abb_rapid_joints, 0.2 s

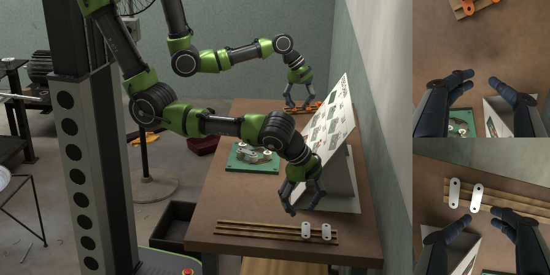R joints 7 21 74 25 -63 140, 653 -247 76, 0 1 -100, -88 -47 0, 33, tips 0 -26 146, 12 24 147, -12 24 146. L joints 23 3 101 16 -67 155, 521 380 96, 0 0 -100, 100 0 0, 25, tips 0 22 145, 12 -20 146, -12 -21 147. Torso joints 756. Base. Camera 825 -1350 820, -32 84 -44, 94 35 -3
T_ROB_R: MoveAbsJ [6.8,20.7,74.1,25.0,-62.6,139.9], vmax, fine, tool0;
T_ROB_R: g_MoveTo 33.0;
T_ROB_R: Set_thumb [0.0,-25.8,146.0];
T_ROB_R: Set_index [11.5,24.2,146.7];
T_ROB_R: Set_middle [-11.5,24.3,146.3];
T_ROB_L: MoveAbsJ [23.4,3.3,100.5,16.1,-67.2,155.2], vmax, fine, tool0;
T_ROB_L: g_MoveTo 25.0;
T_ROB_L: Set_thumb [0.0,21.6,145.5];
T_ROB_L: Set_index [11.5,-20.3,146.4];
T_ROB_L: Set_middle [-11.5,-20.8,147.0];
Set_torso [755.6];
Set_base [0.0,0.0,0.0];

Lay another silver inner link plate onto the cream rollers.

T_ROB_R: MoveAbsJ [8.0,23.1,69.0,24.7,-59.2,139.8], vmax, fine, tool0;
T_ROB_R: g_MoveTo 33.1;
T_ROB_R: Set_thumb [0.0,-25.9,146.0];
T_ROB_R: Set_index [11.5,23.6,146.7];
T_ROB_R: Set_middle [-11.5,24.1,146.2];
T_ROB_L: MoveAbsJ [23.4,3.3,100.6,16.1,-67.2,155.2], vmax, fine, tool0;
T_ROB_L: Set_thumb [0.0,21.7,145.6];
T_ROB_L: Set_index [11.5,-20.0,146.5];
T_ROB_L: Set_middle [-11.5,-20.7,147.1];
